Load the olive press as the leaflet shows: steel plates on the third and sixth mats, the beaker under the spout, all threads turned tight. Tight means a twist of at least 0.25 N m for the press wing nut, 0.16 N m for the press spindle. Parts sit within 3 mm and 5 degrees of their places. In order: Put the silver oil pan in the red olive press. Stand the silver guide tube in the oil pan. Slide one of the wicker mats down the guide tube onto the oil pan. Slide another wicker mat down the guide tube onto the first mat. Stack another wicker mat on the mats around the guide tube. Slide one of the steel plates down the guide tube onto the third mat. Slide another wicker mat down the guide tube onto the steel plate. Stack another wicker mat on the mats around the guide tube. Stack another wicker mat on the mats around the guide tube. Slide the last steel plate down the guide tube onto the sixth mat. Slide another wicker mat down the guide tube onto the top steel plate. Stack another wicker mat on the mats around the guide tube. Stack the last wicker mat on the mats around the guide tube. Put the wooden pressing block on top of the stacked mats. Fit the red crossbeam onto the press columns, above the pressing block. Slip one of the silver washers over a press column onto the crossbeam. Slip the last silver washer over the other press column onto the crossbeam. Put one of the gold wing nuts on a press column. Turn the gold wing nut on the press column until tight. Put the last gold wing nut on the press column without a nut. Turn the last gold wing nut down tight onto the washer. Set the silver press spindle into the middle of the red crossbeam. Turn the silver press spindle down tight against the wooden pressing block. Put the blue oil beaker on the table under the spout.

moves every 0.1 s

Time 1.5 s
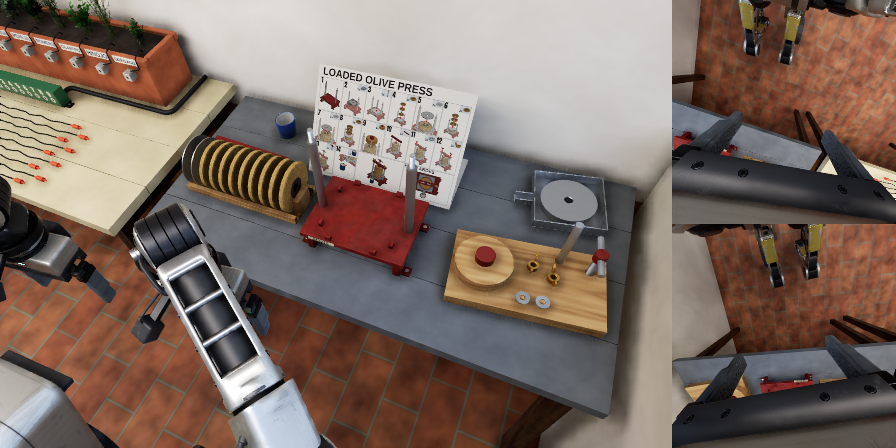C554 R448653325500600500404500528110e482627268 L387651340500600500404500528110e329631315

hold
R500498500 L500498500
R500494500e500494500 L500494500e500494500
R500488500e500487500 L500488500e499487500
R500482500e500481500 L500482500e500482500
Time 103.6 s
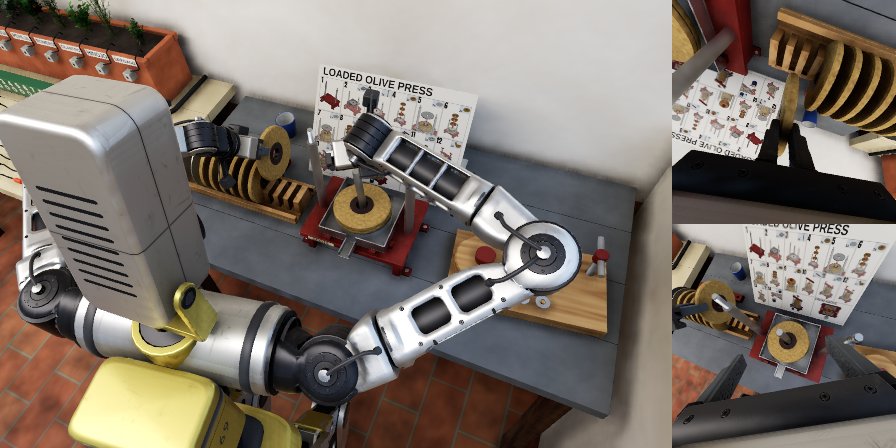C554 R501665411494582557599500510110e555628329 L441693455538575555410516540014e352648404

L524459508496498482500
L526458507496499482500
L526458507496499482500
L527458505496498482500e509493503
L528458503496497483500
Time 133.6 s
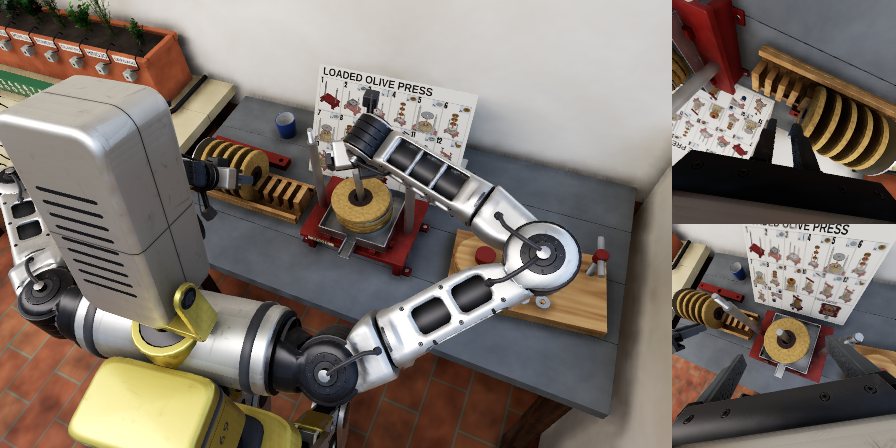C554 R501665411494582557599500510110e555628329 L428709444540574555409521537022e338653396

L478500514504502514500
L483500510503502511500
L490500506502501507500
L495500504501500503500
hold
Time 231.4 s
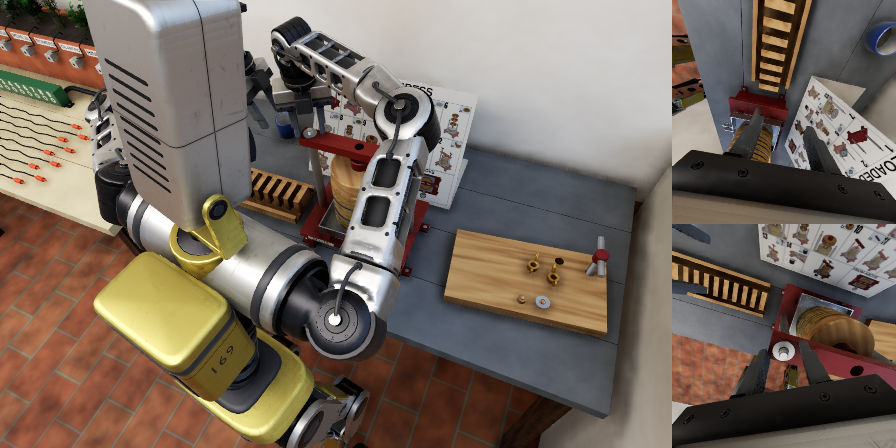C554 R474668437500600500599500510042e519615381 L447683469531594486542499591056e369652444

R503478495
R509484485
R518491474
R526496464501501500500
R532500459501499500500
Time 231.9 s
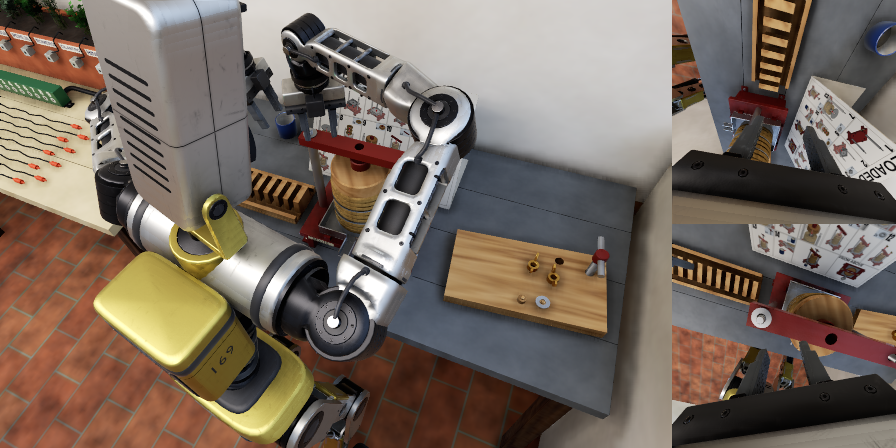C554 R482661424500600502600499510042e530610373 L447683469532594486542499591056e369652444

R535504459500494500500e543497468
R537508462500491500500
R538512464500489499500
R540515466500488499500
R541518469499488500500
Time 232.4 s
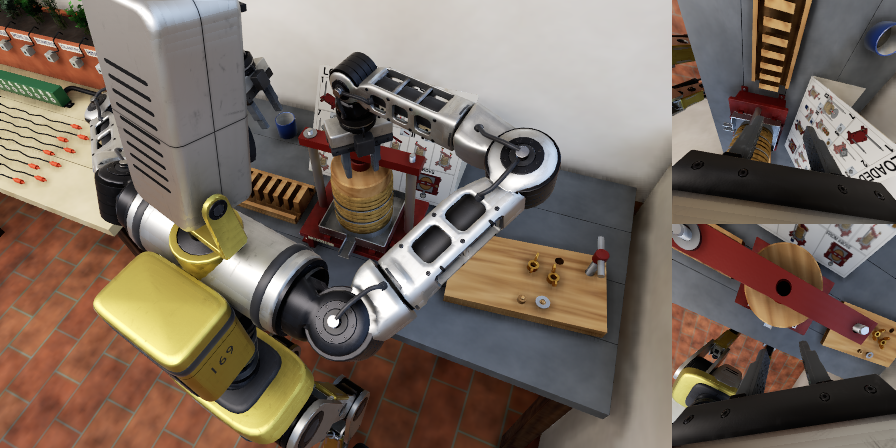C554 R502666404501600503596499528042e552613354 L447683469532594486542499591056e369652444

R542521472499489500500
R542523475500489499500
R543524478500488499500
R543525480499488500500e518518459
R542527482499488500500
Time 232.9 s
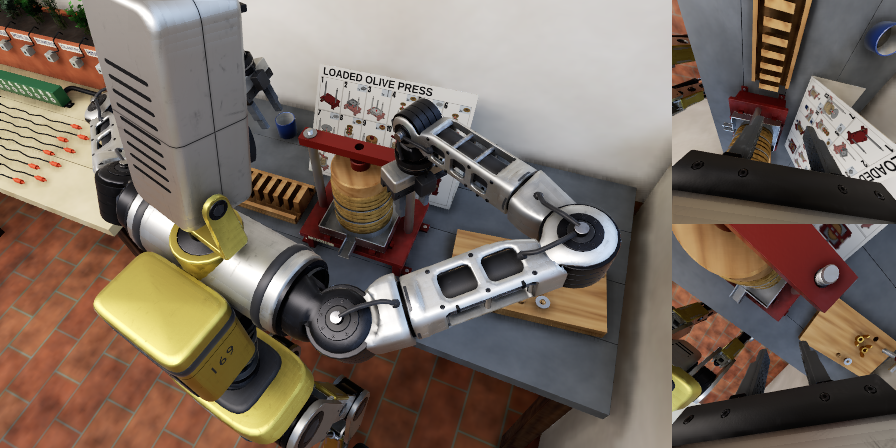C554 R523678391500600503588499547042e565624331 L447683469532594486542499591056e369652444

R542528483500488499500
R543529484500489499500
R543529486500489500500
R543530487500488500500
R542530488500488499500
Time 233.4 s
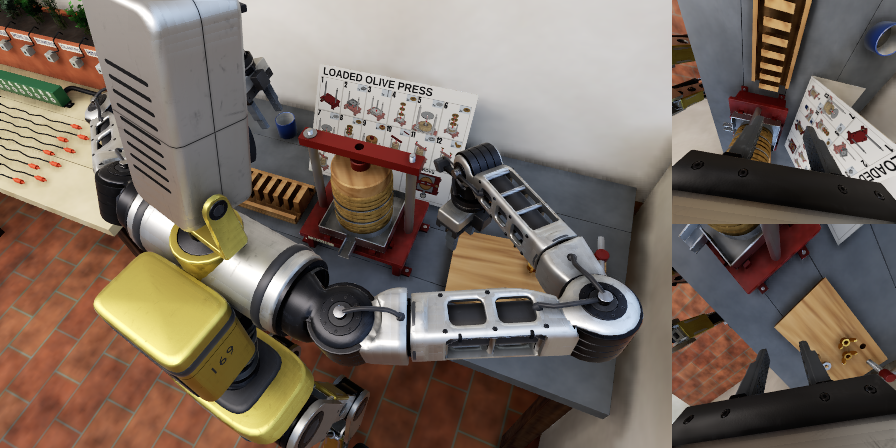C554 R549696381500600503574499567042e568634312 L447683469532594486542499591056e369652444

R542530488499488499500
R543531488499488499500e499507486
R543531489500488500500
R543530489500488500500
R542530488499488499500
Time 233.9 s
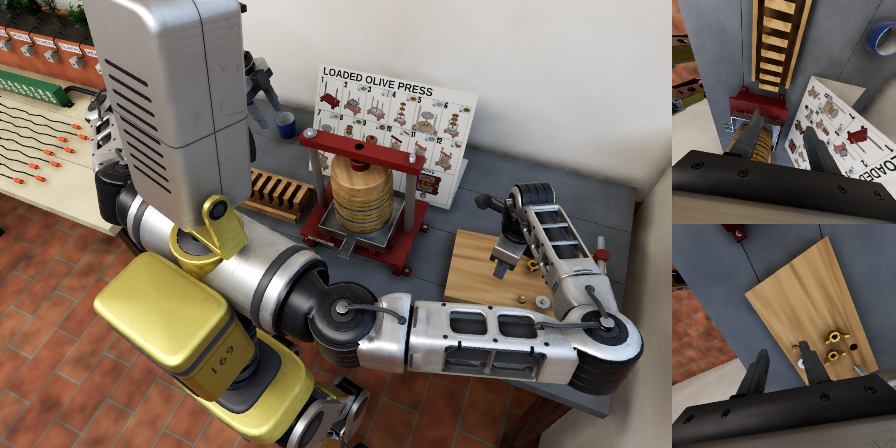C554 R572713374499600501557500582042e567639304 L447683469531594486542499591056e370652444

R542530487499489499500
R541529487500489500500
R539527488500489500500
R532522491500492499500
R522515494500496499500
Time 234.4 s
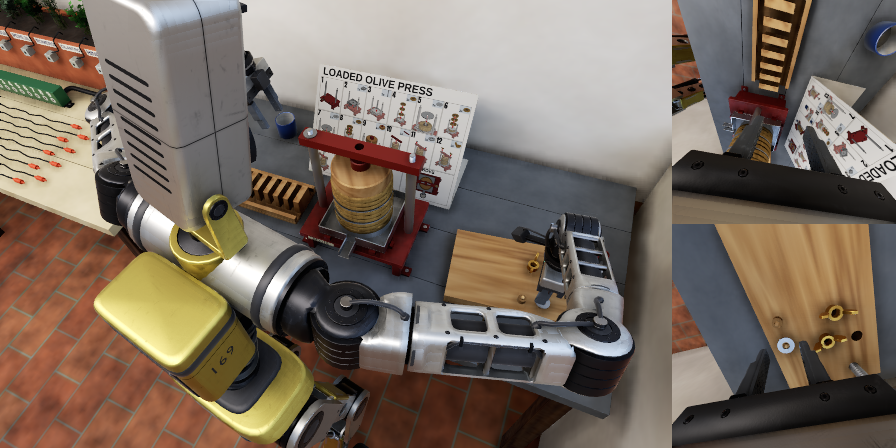C554 R592728367499600500542500591042e567644305 L447683469531594486542499591056e370652444

R512508497
R505503499
hold
hold
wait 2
R499510499
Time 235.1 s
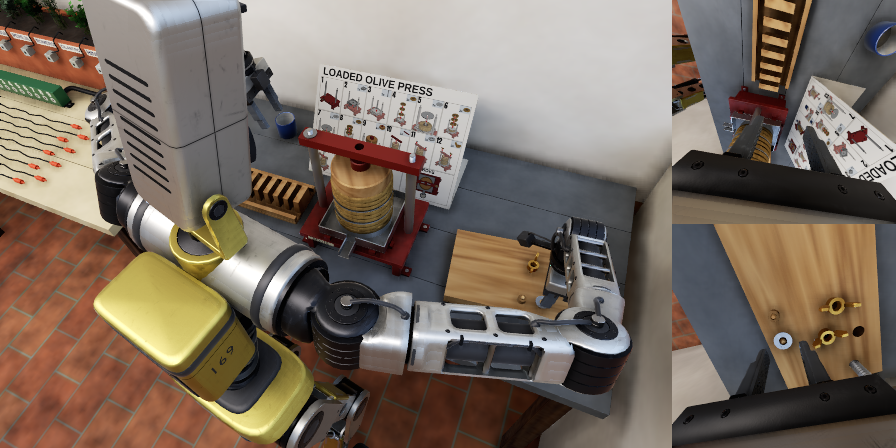C554 R594729367500600500541500591042e567645306 L447683469531594486542499591056e370653444

R499519499499500499500
R499522499
R499519500e500504508
R500511500
hold
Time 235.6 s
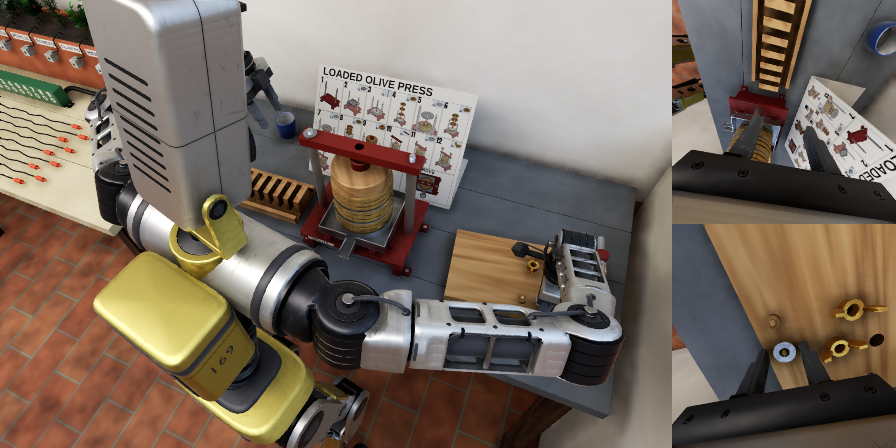C554 R594738367501600499541500591042e568648310 L447683469531594486542499591056e370652444

hold
R500500500500500500460
R500500500500500500460
R500500500500500500471
hold
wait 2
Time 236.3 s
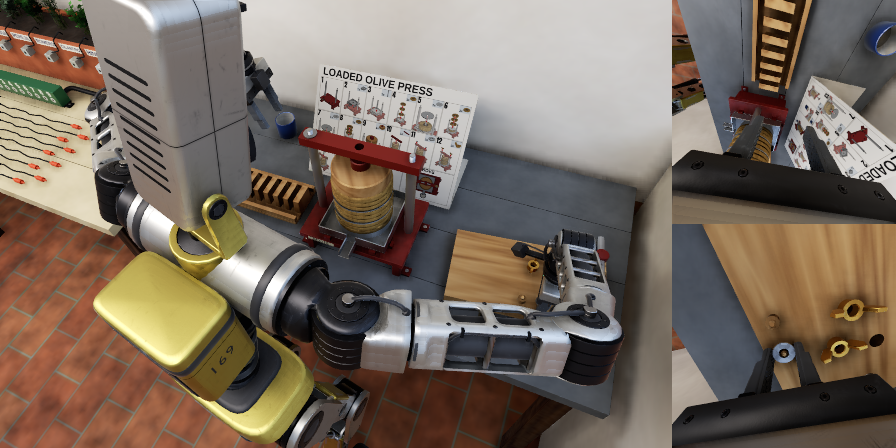C554 R594738367501600499541500591029e568648310 L447683469531594486542499591056e369652444

R500488500
R498475501500501500500
R489469506500504500500
R480469512500507500500
R473467517500509500500
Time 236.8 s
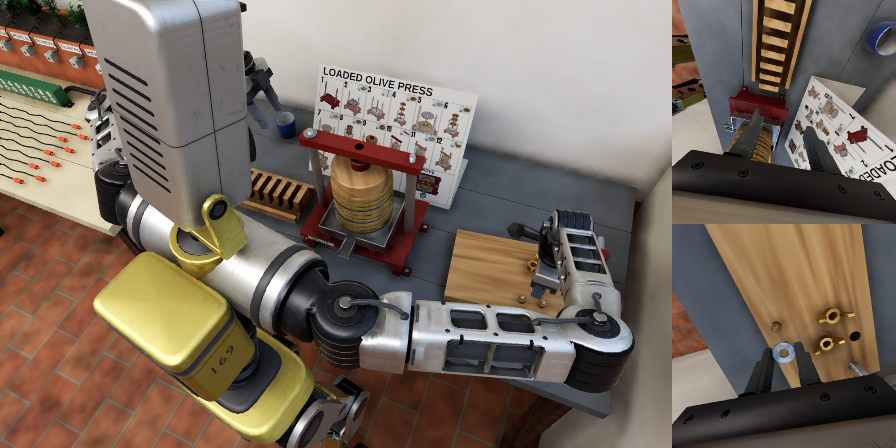C554 R588724370501600500548500588029e568644306 L447683469531594486542499591056e369652444

R468463519500510501500
R466461519500510501500
R466461519500511500500
R467462520500511500500e500485513
R467462520499510501500
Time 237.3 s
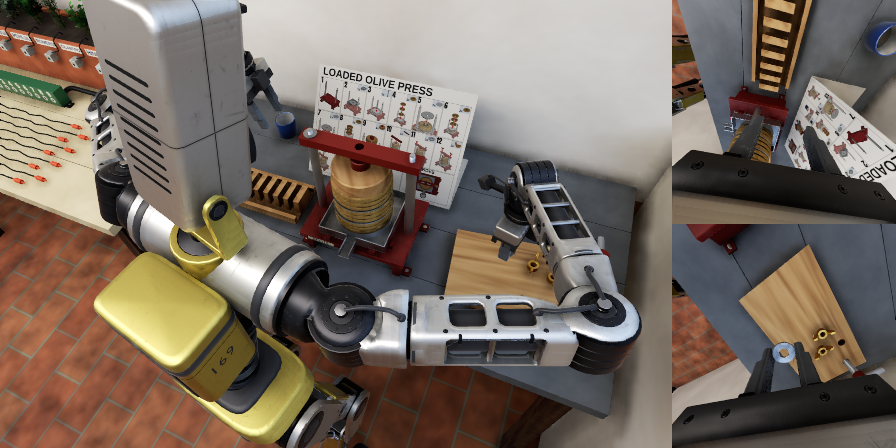C554 R570703381501600500565500576029e568637310 L447684469531594486542499591056e370653444

R467461519499510501500
R467461519500511500500
R467461520500511500500
R466461520500510500500
R466462520500509500500
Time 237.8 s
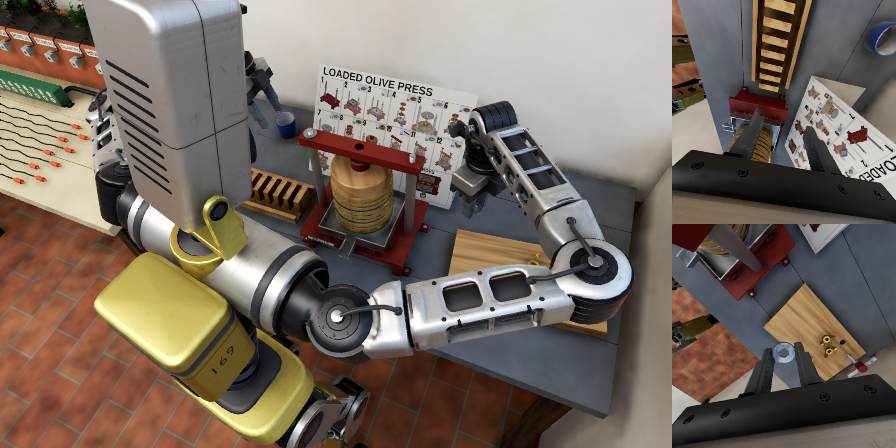C554 R552681393501600499578500562029e567629321 L447683469531594486542499591056e370653444

R466463521500507501500
R466464522e489478530
R465467523500501500500
R465473525
R466482525
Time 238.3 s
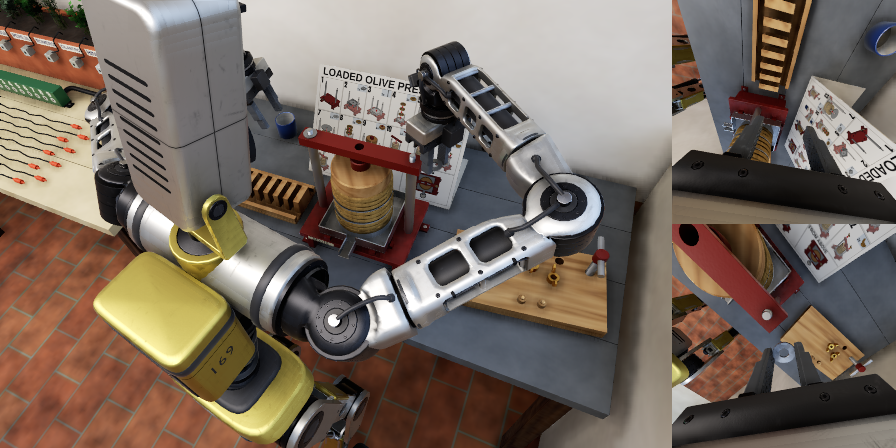C554 R533664406501600499581500558029e561618339 L447683469531594486542499591056e370652444

R474492520
R483499514
R492502507
hold
hold
hold
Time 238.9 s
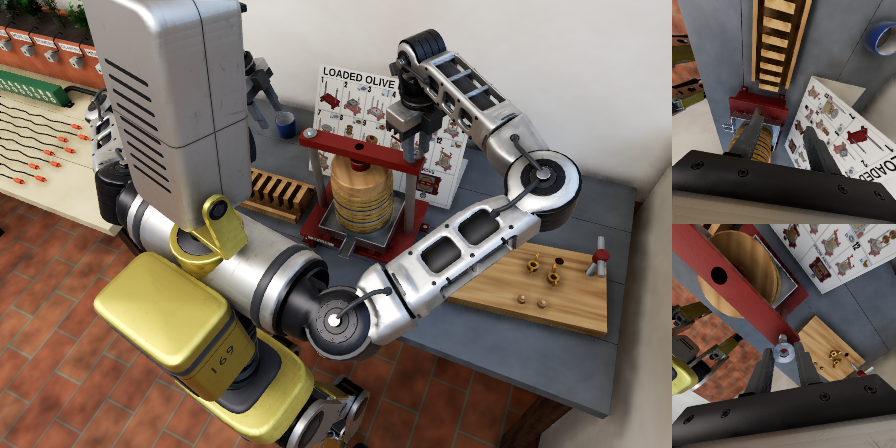C554 R527663411500600499581500558029e557616347 L447683469531594486542499591056e370652444

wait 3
R498502504
R495504508
R496506506
R499506502
R500505500
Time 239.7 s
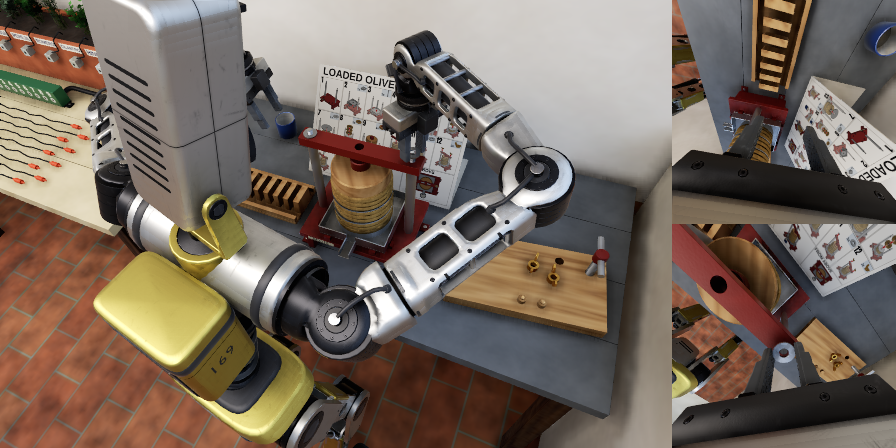C554 R525665414500600499581500558029e556617349 L447683469531594486542499591056e370652444

R500505500
R500508500
R500509500
R500506500
hold
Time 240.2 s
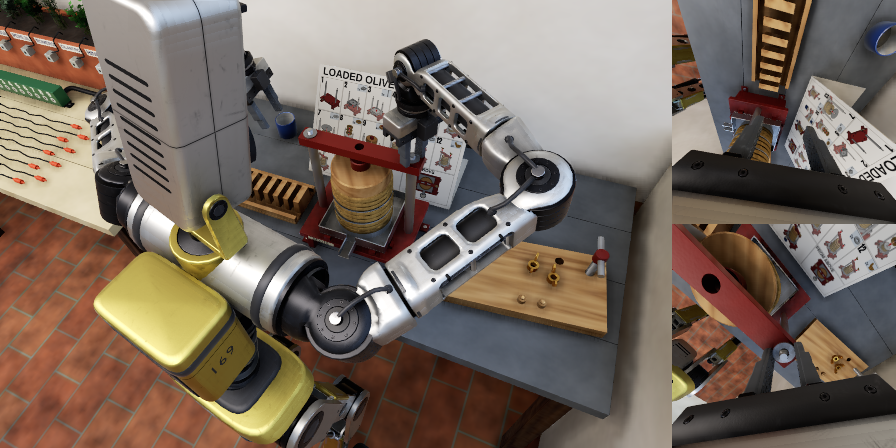C554 R525669414500600499581500558029e557619349 L447683469531594486542499591056e370652444

hold
R500501499500500500513
hold
hold
R500501500
R500495500
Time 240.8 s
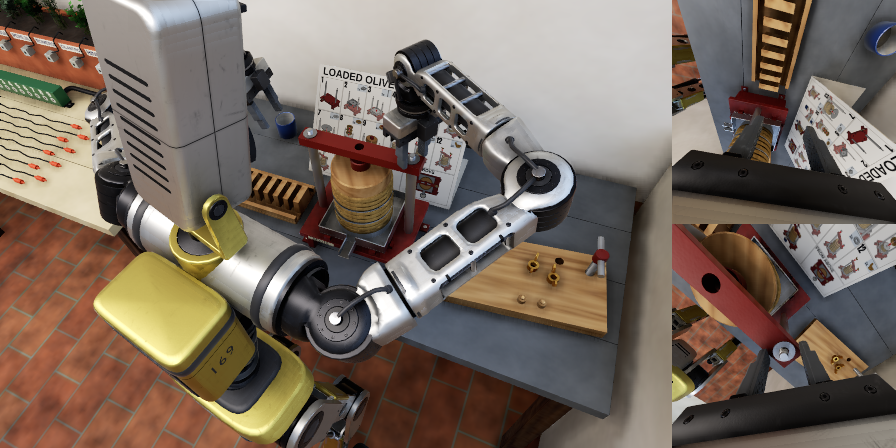C554 R525669414500600500581500558042e557619349 L447683469531594486542499591056e370652444

R500483500
R504479497500502500500
R511487491500505501500
R522500484500510501500e511499478
R533510478500514501500
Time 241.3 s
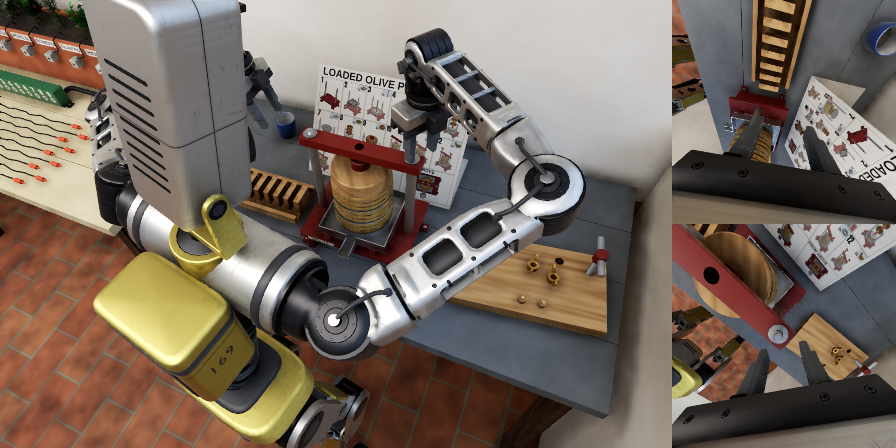C554 R530663410499600500586501551042e559616344 L447683469531594486542499591056e370653444

R540518477500517501500
R542526479500518501500
R540531484500517501500
R538535487499517501500
R537537491500517501500
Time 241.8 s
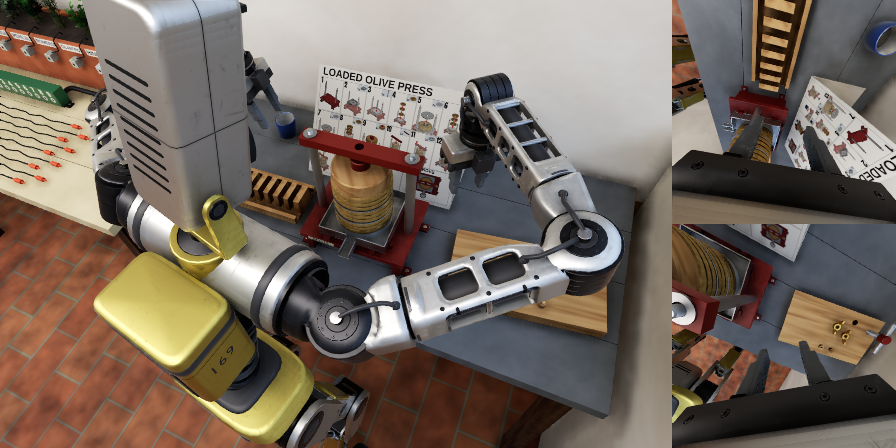C554 R552677399497600500598503521042e566625328 L447683469532594486542499591056e370652444

R536539493500517500500
R535540494500517499500
R534541496500517499500e502512497
R534541497500517499500
R534541497500516499500
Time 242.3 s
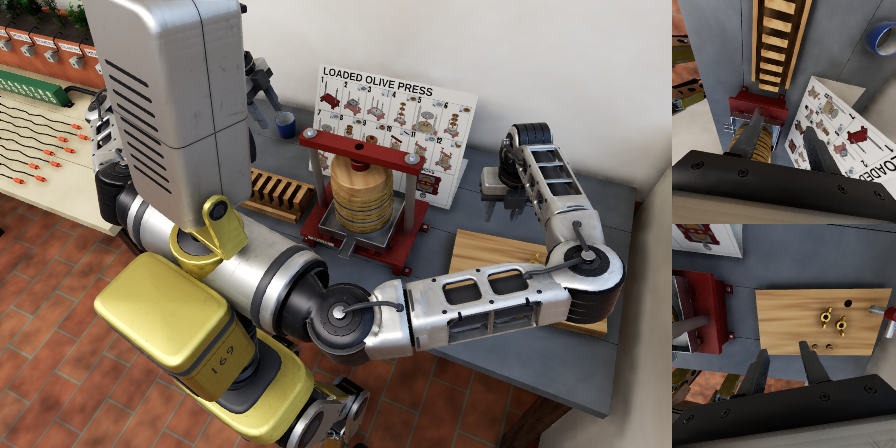C554 R569697395497600501600503491042e567634324 L447683469531594486542499591056e370653444

R534542495500516499500
R534541495500516499500
R533539495499515499500
R532536495499514498500
R526530495500512498500
